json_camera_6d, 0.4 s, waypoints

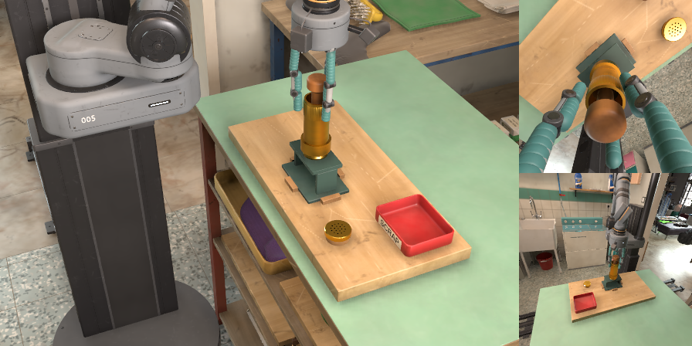R 107 -128 1374, 1 78 62, 42 56 -71, 55. Base. Camera 962, -2 -79 -62
{"arm": {"position": [0.107, -0.128, 1.374], "rotation": [0.908, -0.270, 0.320, 0.418, 0.561, -0.715], "gripper": 0.055}, "base": [0.000, 0.000, 0.000]}

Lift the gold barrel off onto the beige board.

{"arm": {"position": [0.108, -0.128, 1.373], "rotation": [0.908, -0.270, 0.319, 0.418, 0.561, -0.715], "gripper": 0.039}, "base": [0.000, 0.000, 0.000]}
